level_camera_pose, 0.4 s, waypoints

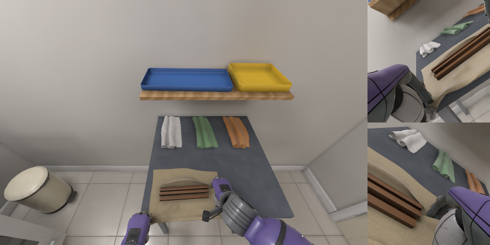R 128 617 198, 0 100 1, 2 -1 100, 70, tips 15 5 124, 21 89 125, 4 89 125, -12 90 122. L -129 619 103, 0 96 27, 0 27 -96, 0, tips 16 -44 122, 20 -57 125, 4 -55 124, -13 -52 122. Base. Head 0 45. Camera 632, 0 70 71, 100 0 0
R532654300500600501502499600070t500500500i500500500m500500500r500500500 L468655276500596527500527404000t500500500i500500500m500500500r500500500 B500500500 E500500

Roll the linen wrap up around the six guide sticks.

R532654297500600500503500600070m500500501 L468656274t501493497i500507498m500501499
